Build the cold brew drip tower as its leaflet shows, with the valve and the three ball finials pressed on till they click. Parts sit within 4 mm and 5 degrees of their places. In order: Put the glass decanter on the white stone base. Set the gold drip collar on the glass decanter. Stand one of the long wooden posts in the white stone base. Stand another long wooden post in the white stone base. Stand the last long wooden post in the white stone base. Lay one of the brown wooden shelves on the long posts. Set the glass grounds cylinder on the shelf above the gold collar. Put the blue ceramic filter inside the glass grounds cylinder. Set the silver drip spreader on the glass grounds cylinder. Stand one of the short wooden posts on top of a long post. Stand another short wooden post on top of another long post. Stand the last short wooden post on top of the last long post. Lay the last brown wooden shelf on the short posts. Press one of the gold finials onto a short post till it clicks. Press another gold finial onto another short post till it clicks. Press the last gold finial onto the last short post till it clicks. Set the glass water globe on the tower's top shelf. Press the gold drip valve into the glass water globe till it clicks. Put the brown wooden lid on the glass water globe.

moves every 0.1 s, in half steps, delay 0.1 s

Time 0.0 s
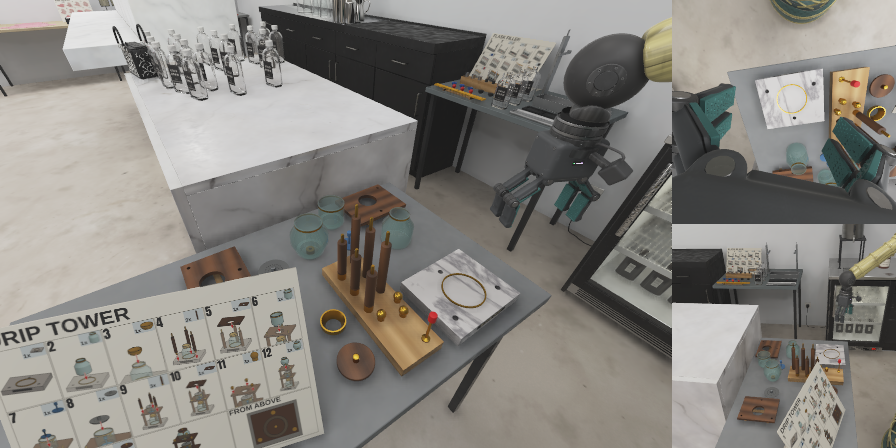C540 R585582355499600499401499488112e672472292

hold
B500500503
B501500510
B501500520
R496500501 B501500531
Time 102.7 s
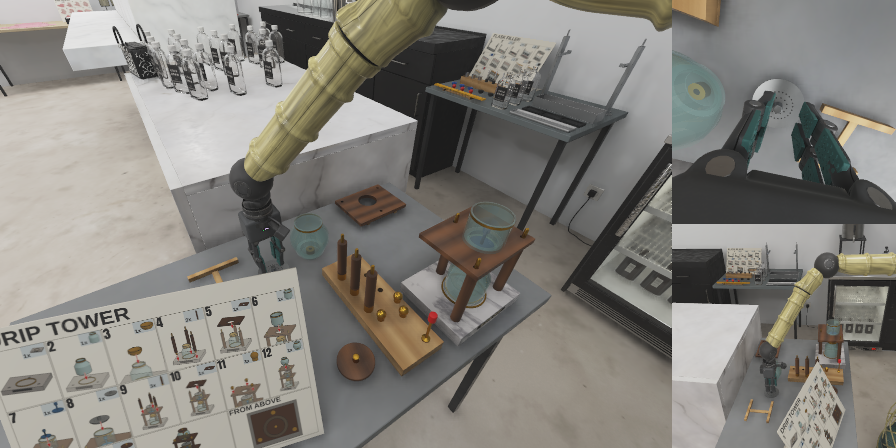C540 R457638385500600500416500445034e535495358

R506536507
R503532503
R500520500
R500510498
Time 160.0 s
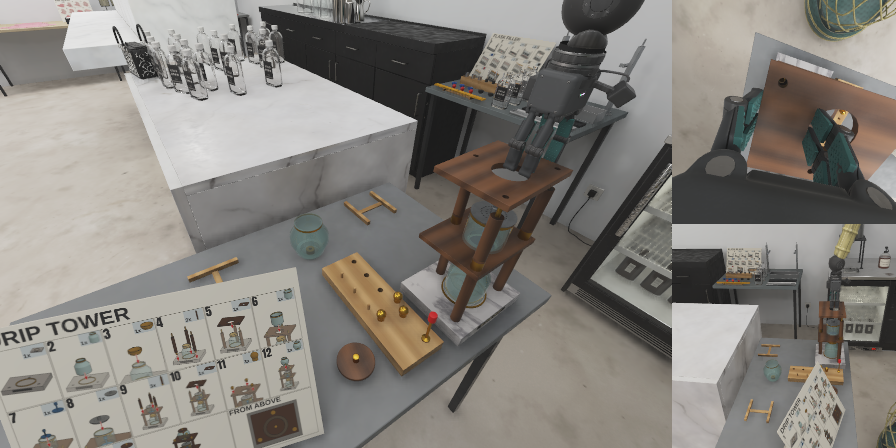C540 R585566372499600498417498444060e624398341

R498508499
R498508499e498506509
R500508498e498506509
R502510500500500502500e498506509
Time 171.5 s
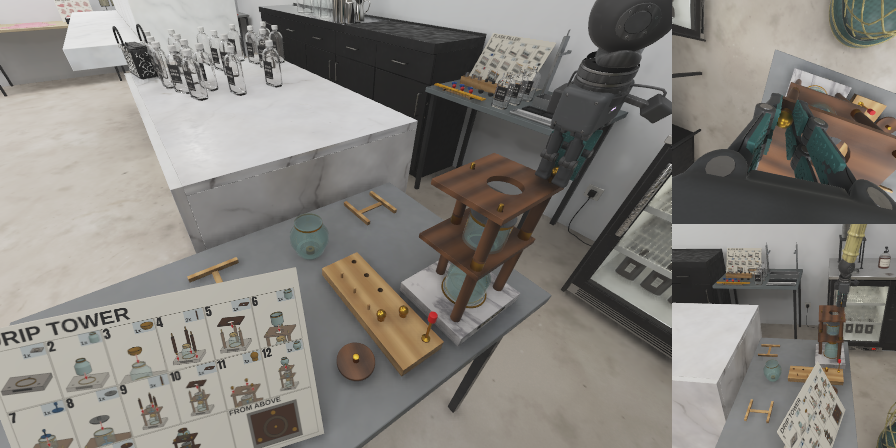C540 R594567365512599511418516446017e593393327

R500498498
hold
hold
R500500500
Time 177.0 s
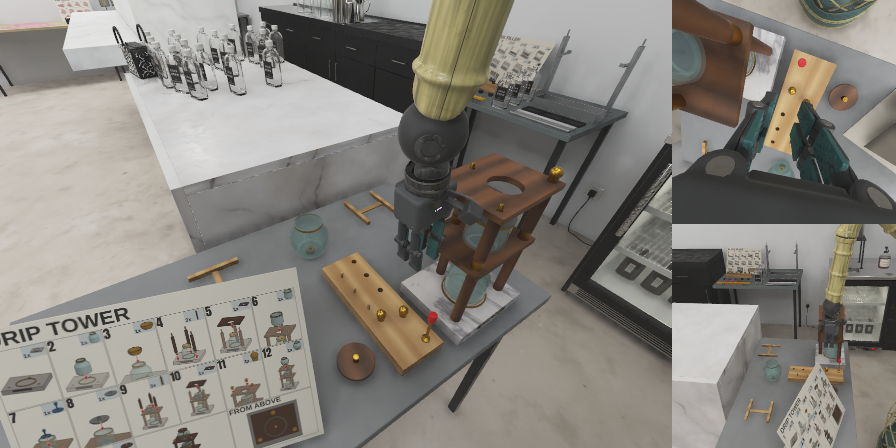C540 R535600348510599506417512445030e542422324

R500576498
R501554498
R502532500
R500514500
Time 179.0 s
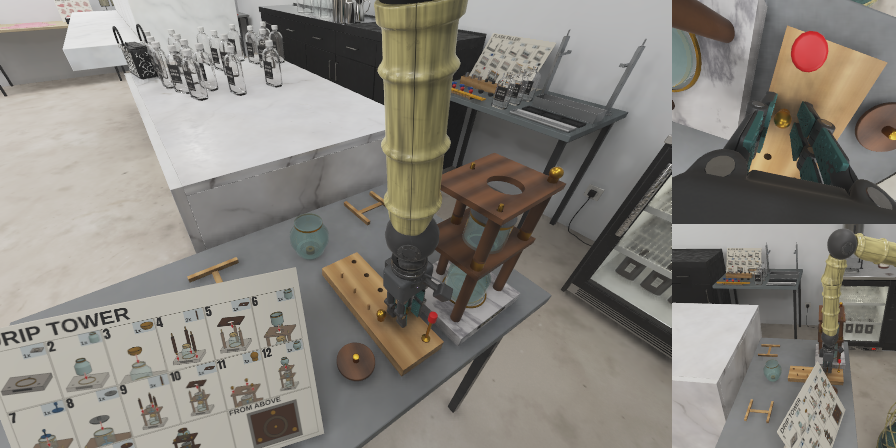C540 R535641348510599506417512446030e520464331

R500500500
hold
hold
hold
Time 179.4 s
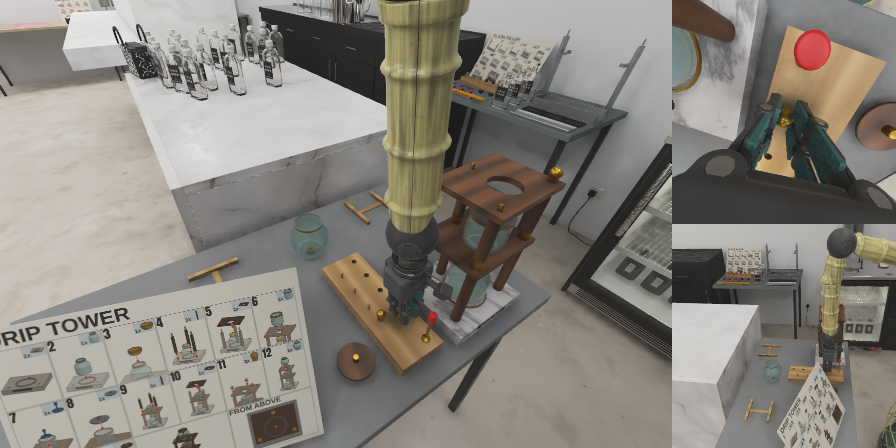C540 R535641348509599506417511446018e521464333

hold
R500486500
R500470500
R500444500
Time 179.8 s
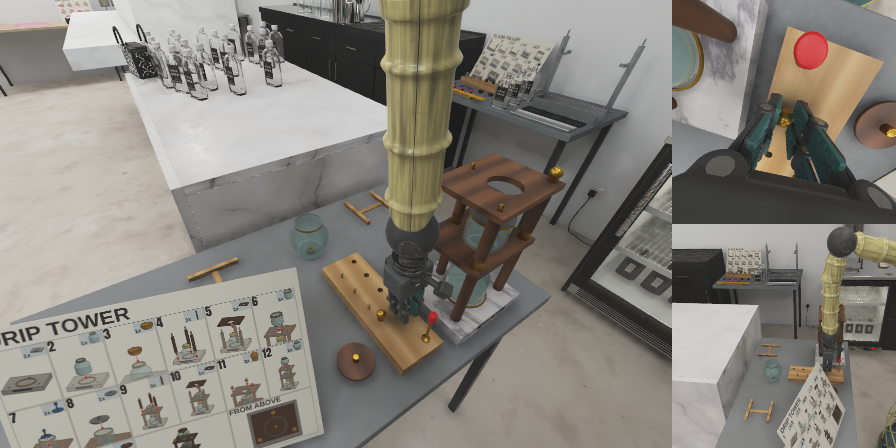C540 R535639348509599506417511446017e522463333

R500420500
R502402500
R502396500
R500396502
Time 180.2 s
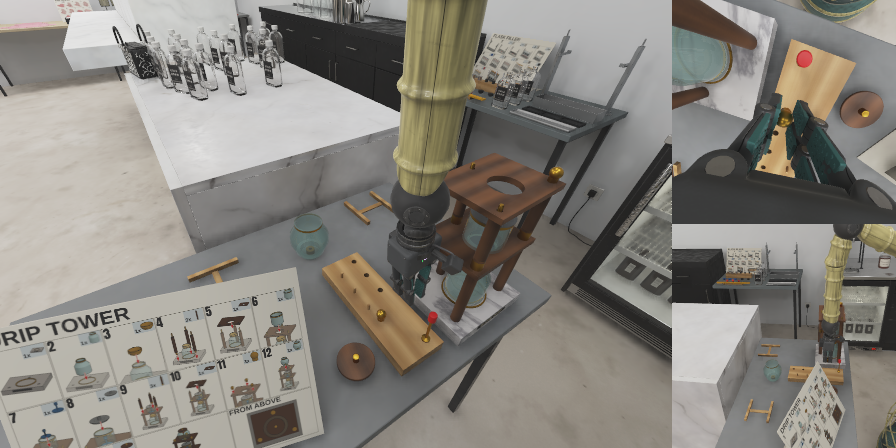C540 R535621348509599506417511446017e528447331

R503396503e562402485
R503394503e570404485
R503394505e577406485
R506396507e581412484
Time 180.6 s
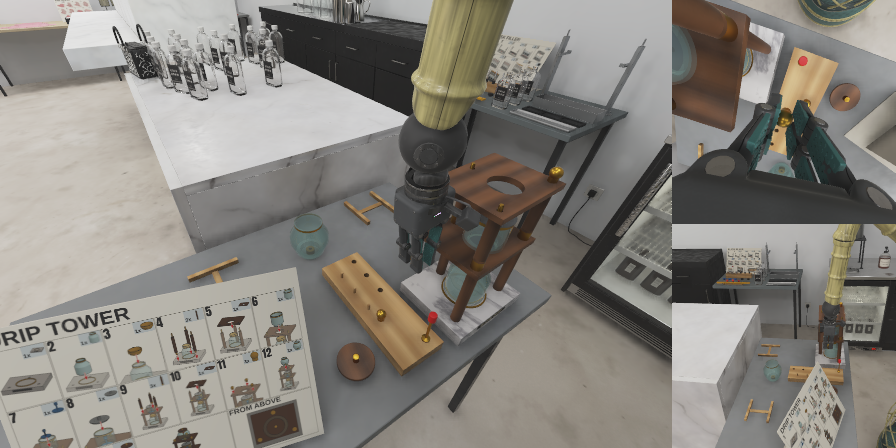C540 R536597349509599506417510445017e542425327

R506396509502502500500e586416483
R509396512e591422484
R513398519e595428485
R522404530
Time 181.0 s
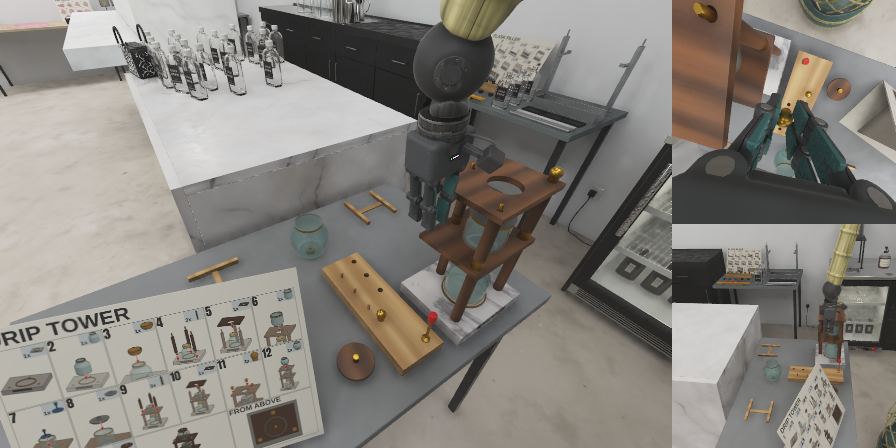C540 R537574351509599507417511446017e560405323

R531414542
R545432557500500498500
R556452571
R562474577
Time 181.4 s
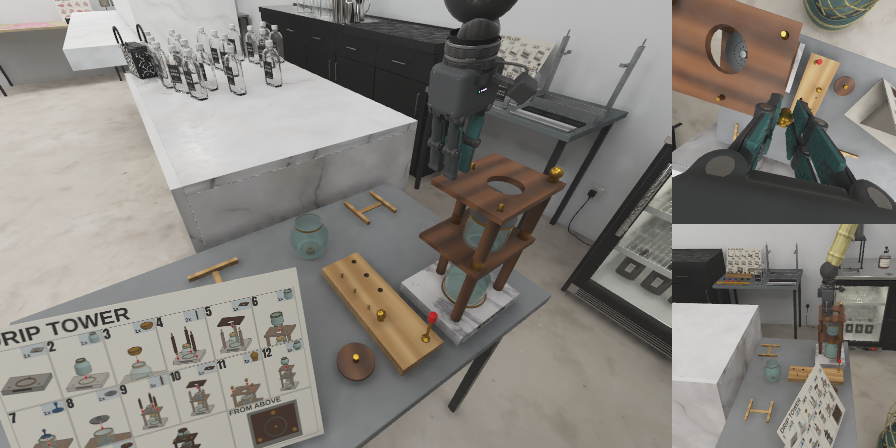C540 R547556363509599506417510446017e587393324

R565492579
R558508570e543514543
R547520557
R529524536
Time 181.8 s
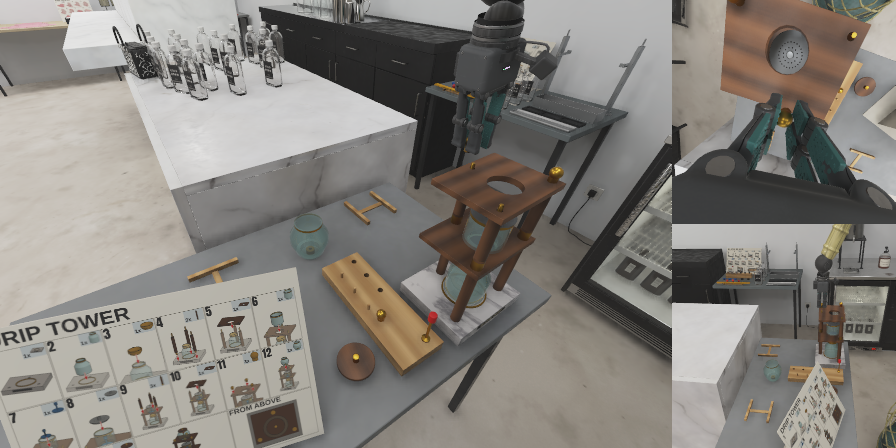C540 R559557377509599505417510445017e597395331

R512524516
R503516503
R500504498
hold
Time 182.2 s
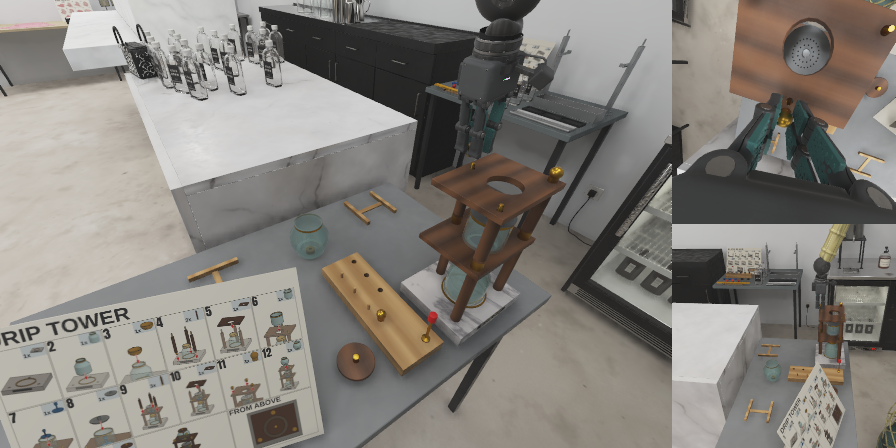C540 R562561381509599506417511446017e597398336

hold
hold
R500502498
R502504493
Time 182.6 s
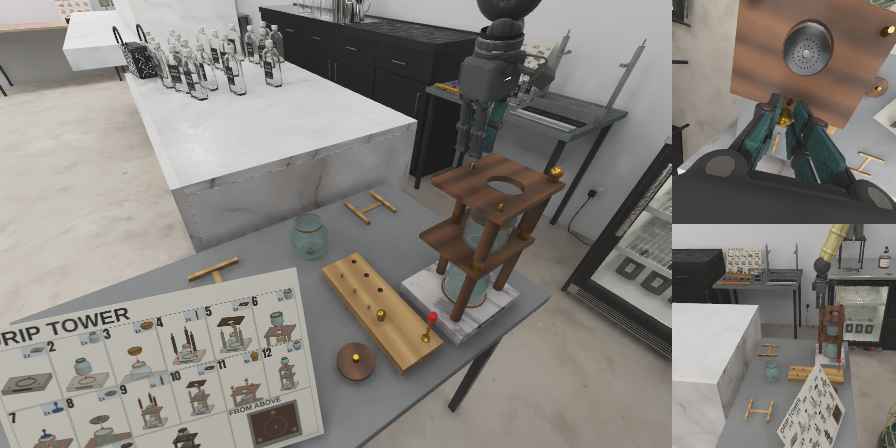C540 R562561381509599506417511446017e596398335

R504504493
R504504493
R504504493
R502506493
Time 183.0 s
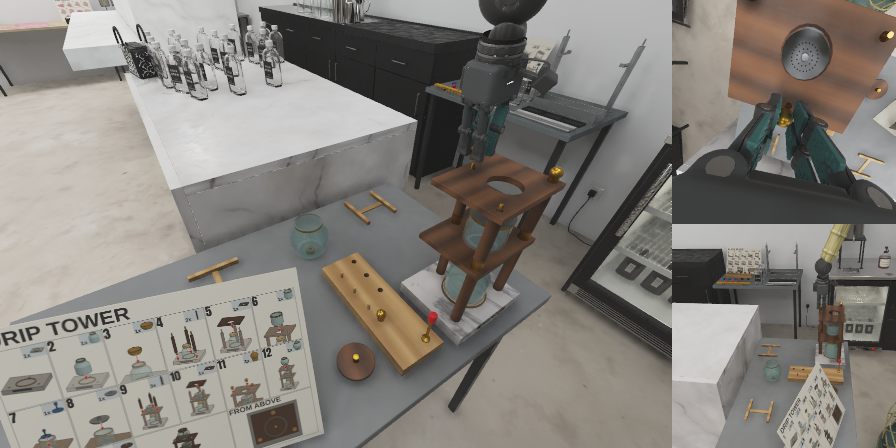C540 R563562379509599506417511446017e596398335

R501508496
R501508498
R500508498
R500508498
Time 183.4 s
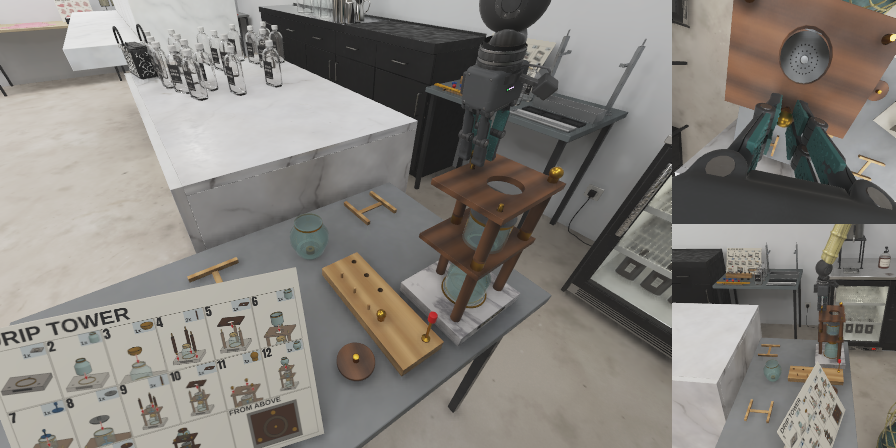C540 R563564379509599506417511446017e594398336

R500508500
R500508500
R500508498
R500498498
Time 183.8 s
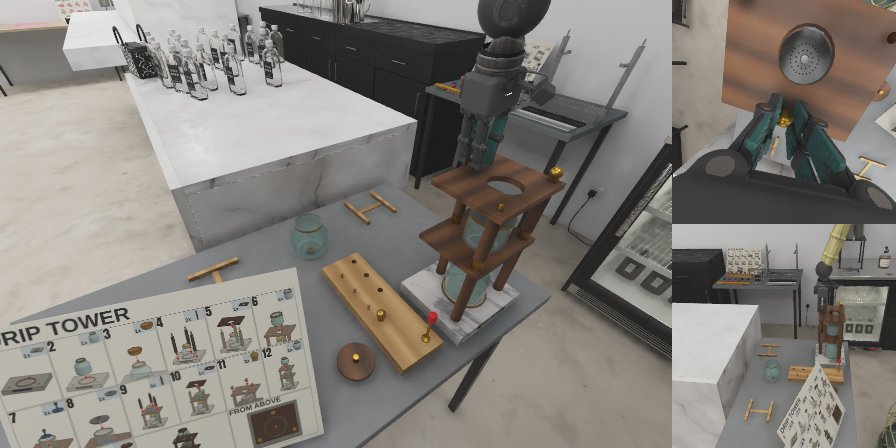C540 R563566379509599506417511446017e593400337

hold
hold
R500500500
hold
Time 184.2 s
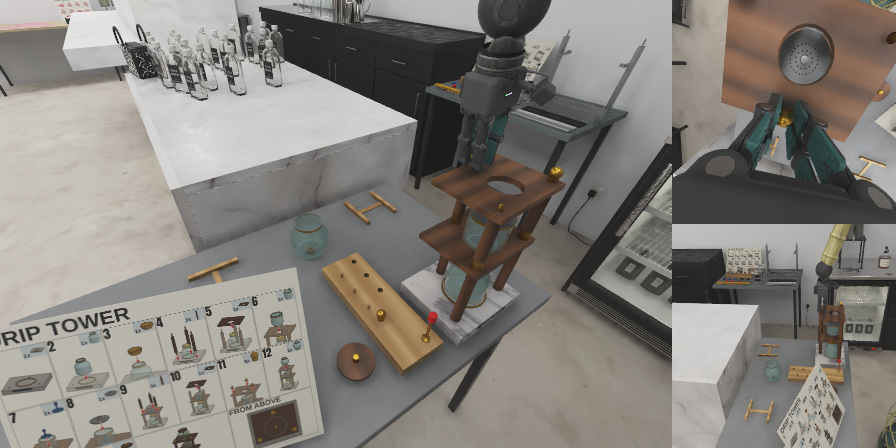C540 R563566379509599506417511446017e593400337

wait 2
R500502500
R500504498
R500508498
R500512500
R500516500
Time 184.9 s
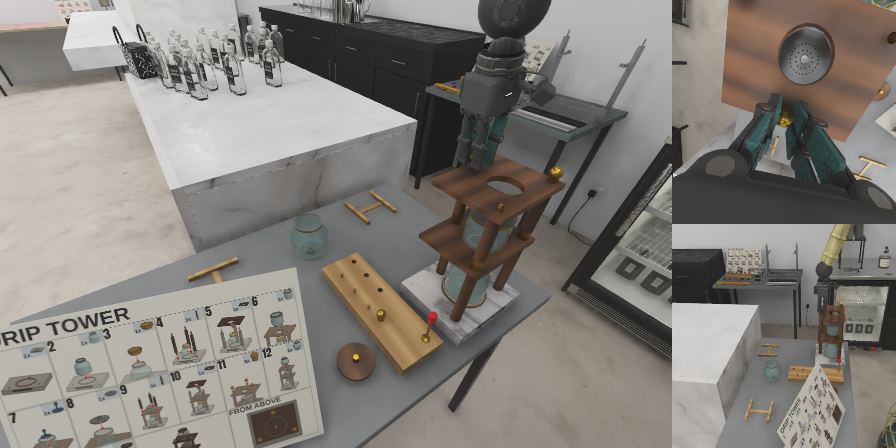C540 R563566378509599507417511446017e592400337

R500518500
R500518498
R500500500
hold
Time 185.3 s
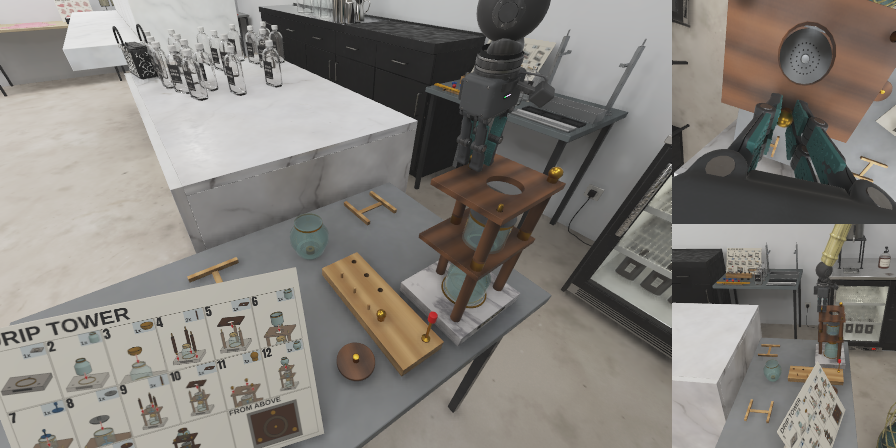C540 R563566379509599507417512446017e591400336

hold
hold
hold
hold
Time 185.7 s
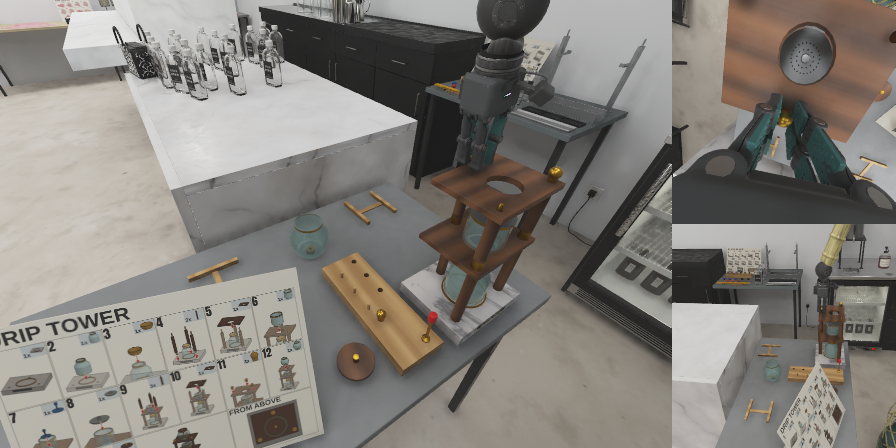C540 R563566379509599506417511446017e592400337

R500498498
R500496498
hold
R500496498
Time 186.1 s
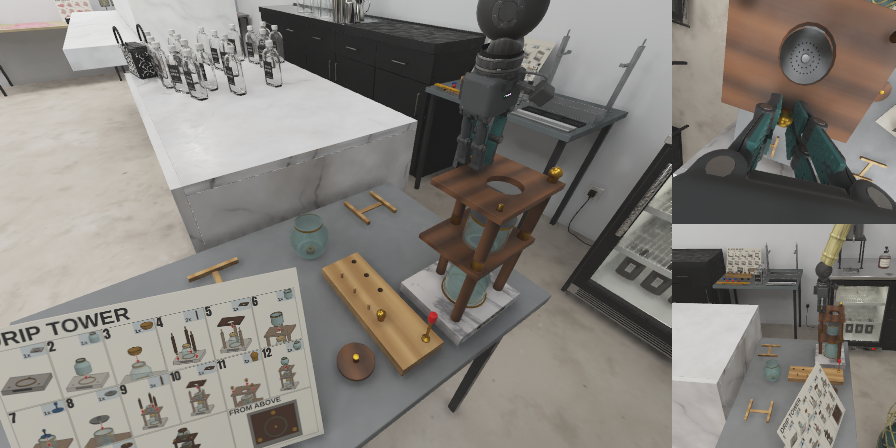C540 R563566379509599506417511446017e592400336

hold
hold
hold
R500500498500500500513
hold
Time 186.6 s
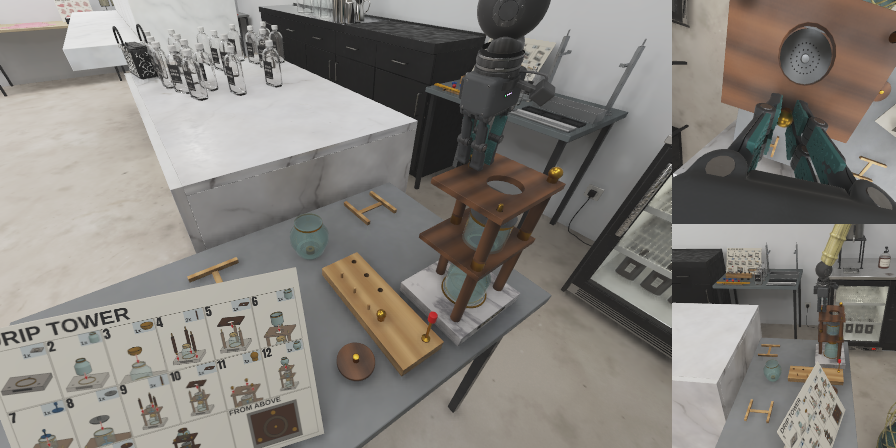C540 R563566379509599507417511446019e592400336

hold
hold
hold
hold
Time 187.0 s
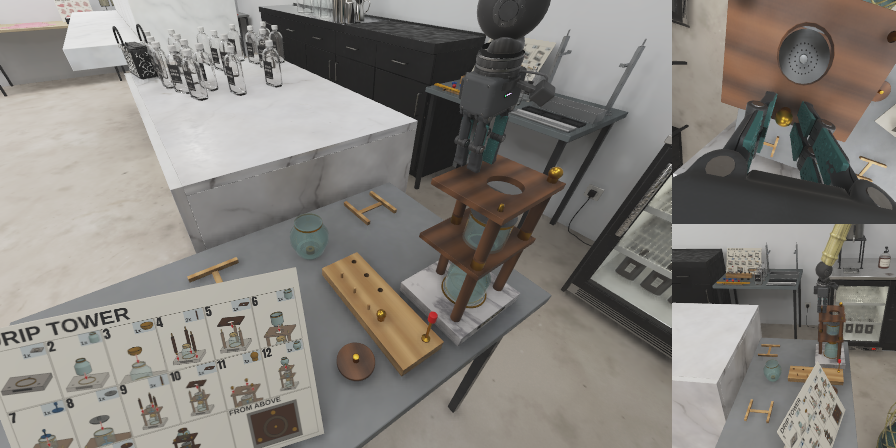C540 R563566379509599506417511446030e592400336

hold
R500484498
R500468498
R497448497
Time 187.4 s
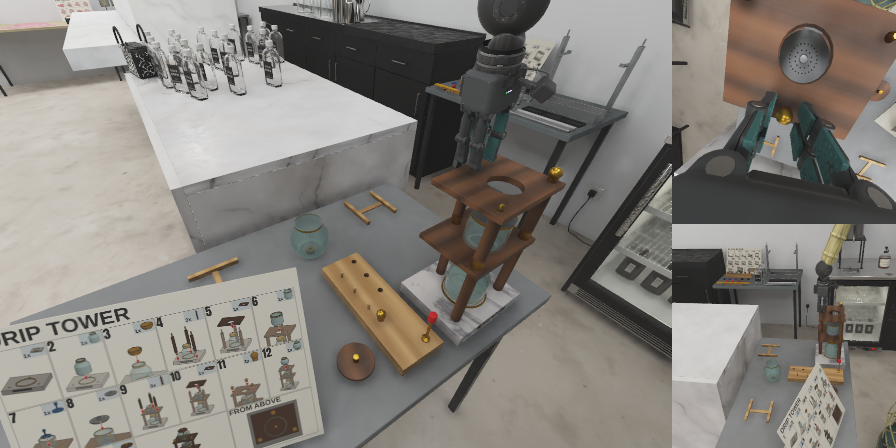C540 R563563379509599506417511446030e594398335

R491438490498500500497
R466450471
R439472451
R421496439499500502500e459496475
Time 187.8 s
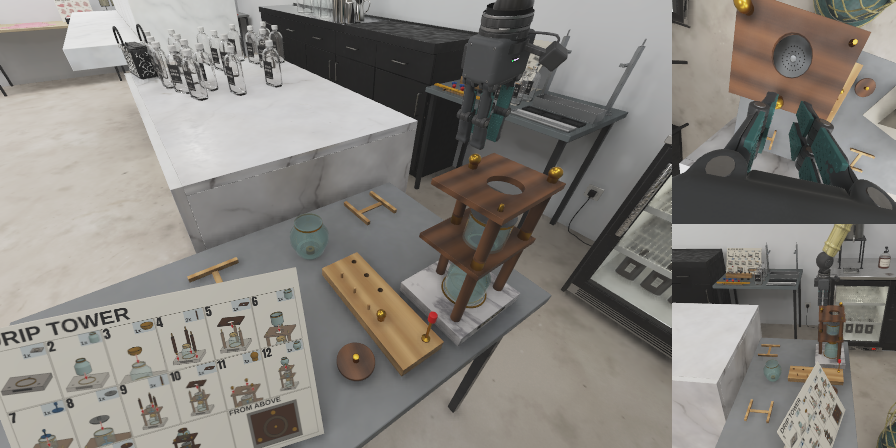C540 R558553374509599506417510446027e599393329

R414512435e451506485
R420532435497500505500e436516493
R426548440495500505500
R433566446
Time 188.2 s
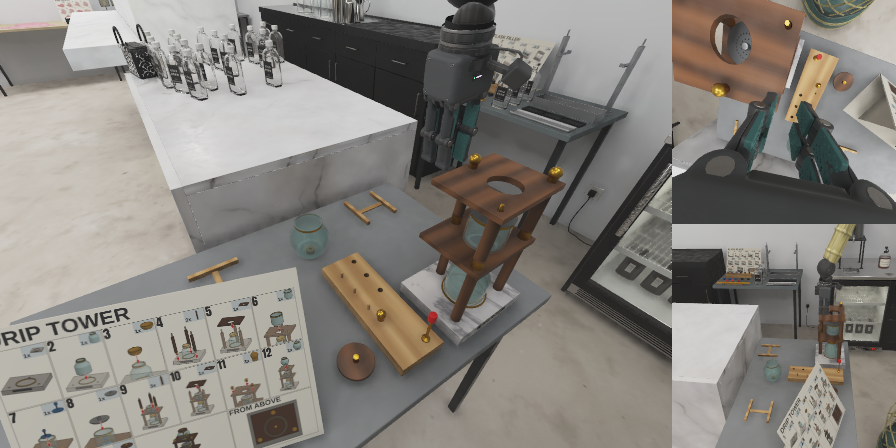C540 R540557361507600505417508445027e586394324

R441580451497500505500
R453590458498500507500
R465598467497500505500
R473602476497500505500
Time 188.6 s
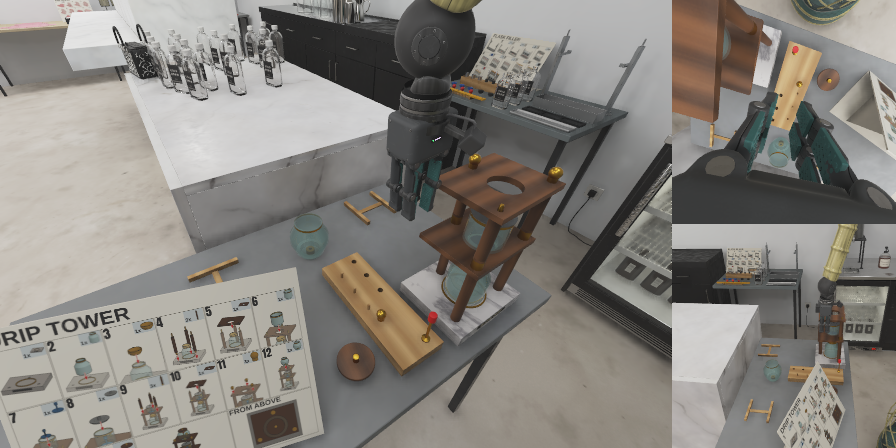C540 R528575351505600503416506445027e567403325

R476606479497498505500
R484608483498498507500
R489608488498500507500
R494598493
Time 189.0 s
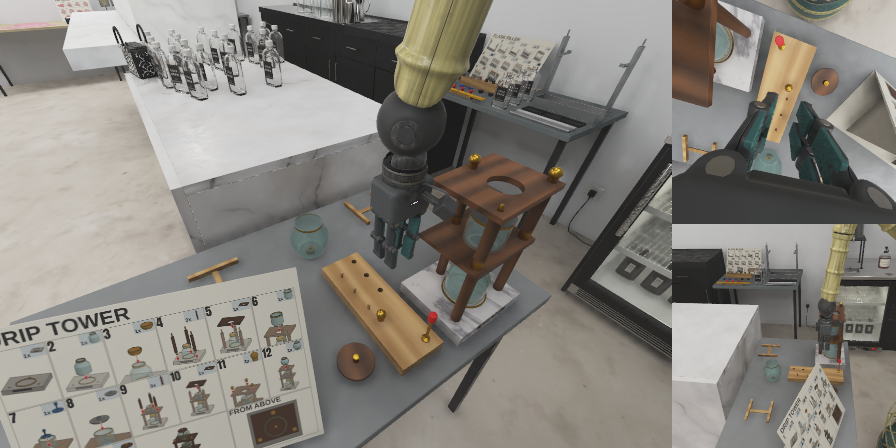C540 R524598347502600501417502445027e549421331

R497584497499500502500
R500560498
R500538498
R501518498
